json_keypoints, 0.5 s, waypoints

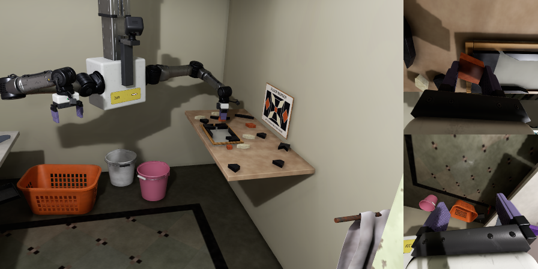R 378 -492 1131, 0 0 -100, 0 -100 0, 94. L 371 578 895, 1 0 -100, 76 -65 0, 46. Base. Camera 1683 -1077 1636, -62 68 -39, 72 69 6
{"right": {"points": [378.5, -492.1, 1250.6, 378.3, -435.4, 1130.5, 378.5, -549.4, 1130.7]}, "left": {"points": [370.8, 577.6, 1014.8, 396.5, 556.5, 894.8, 346.3, 599.5, 894.7]}, "base": [0.0, 0.0, 0.000]}

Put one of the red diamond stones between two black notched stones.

{"right": {"points": [378.5, -492.1, 1250.6, 378.3, -435.3, 1130.5, 378.6, -549.3, 1130.7]}, "left": {"points": [371.0, 522.4, 1010.0, 384.5, 496.5, 890.1, 357.7, 547.2, 889.9]}, "base": [0.1, 0.0, 0.000]}
